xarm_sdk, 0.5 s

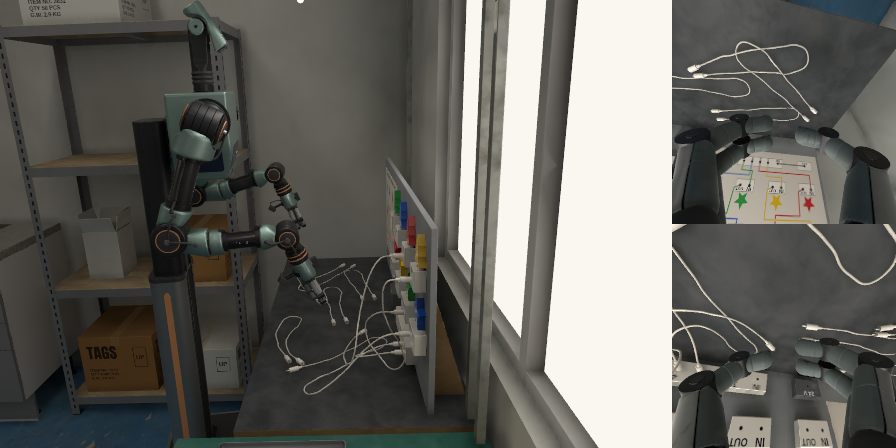R 353 -215 124, 37 9 -93, -26 97 0, 22, tips 0 -20 130, 12 19 130, -12 19 131. L 332 262 220, 38 0 -93, 0 100 0, 21, tips 0 20 129, 12 -19 131, -12 -19 131. Base. Camera 254 -1572 740, 11 96 -27, 99 -12 -3
right.set_servo_cartesian([353.3, -215.0, 124.1, -179.8, 22.3, -165.0])
right.set_gripper_position(148)
right.move_thumb(0.0, -20.1, 129.6)
right.move_index(11.5, 18.9, 130.5)
right.move_middle(-11.5, 19.2, 130.9)
left.set_servo_cartesian([331.8, 262.4, 220.3, 180.0, 22.2, -180.0])
left.set_gripper_position(144)
left.move_thumb(0.0, 19.8, 129.4)
left.move_index(11.5, -18.6, 130.7)
left.move_middle(-11.5, -18.6, 130.7)
base.move(0.0, 0.0, 0.0)

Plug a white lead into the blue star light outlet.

right.set_servo_cartesian([452.8, -220.1, 51.7, -180.1, 15.2, -141.6])
right.set_gripper_position(147)
right.move_thumb(0.0, -20.0, 129.8)
right.move_index(11.5, 18.7, 130.3)
right.move_middle(-11.5, 19.2, 131.0)
left.set_servo_cartesian([333.6, 262.0, 219.8, 179.9, 22.1, -180.0])
left.set_gripper_position(145)
left.move_thumb(0.0, 19.8, 129.1)
left.move_index(11.5, -19.3, 130.7)
left.move_middle(-11.5, -19.3, 130.7)
